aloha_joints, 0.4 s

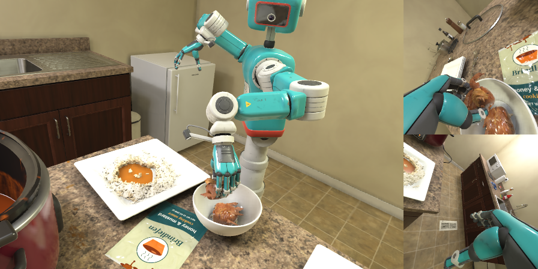R joints 119 14 -80 110 -98 100 -86, 299 35 1156, 0 0 -100, 100 0 0, 63, tips 10 -8 81, 14 69 82, 3 70 83, -8 70 80, -19 69 68. L joints 64 101 -67 92 58 -86 95, 221 503 1023, 0 0 -100, 16 -99 0, 23, tips 10 -11 82, 14 -44 83, 3 -44 83, -9 -39 80, -18 -39 72. Torso joints 412. Camera 295 936 1360, -6 -89 -45, -100 3 9
[1.126, 1.755, -1.165, 1.612, 1.007, -1.508, 1.660, 0.37, 0.010, -0.011, 0.082, 0.014, -0.044, 0.083, 0.003, -0.044, 0.083, -0.009, -0.039, 0.080, -0.018, -0.039, 0.072, 2.085, 0.239, -1.397, 1.915, -1.707, 1.753, -1.495, 1.00, 0.010, -0.008, 0.081, 0.014, 0.069, 0.082, 0.003, 0.070, 0.083, -0.008, 0.070, 0.080, -0.019, 0.069, 0.068, 0.412]

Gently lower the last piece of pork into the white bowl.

[1.111, 1.746, -1.188, 1.605, 1.003, -1.477, 1.680, 0.14, 0.010, -0.015, 0.081, 0.014, -0.041, 0.082, 0.003, -0.043, 0.082, -0.008, -0.039, 0.081, -0.018, -0.039, 0.072, 2.085, 0.239, -1.397, 1.915, -1.707, 1.753, -1.494, 1.00, 0.010, -0.008, 0.081, 0.014, 0.069, 0.082, 0.003, 0.070, 0.083, -0.008, 0.070, 0.080, -0.019, 0.069, 0.068, 0.412]
